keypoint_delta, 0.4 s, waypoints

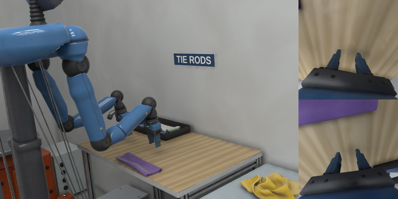R -29 618 1734, 4 98 17, -58 -11 81, 46. L -188 617 1953, 16 99 0, -55 9 83, 46. Base. Camera 1544, -2 22 98, 100 9 0

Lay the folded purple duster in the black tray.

R482505345506499500506501501 L494505339505499499500500507 B500500500
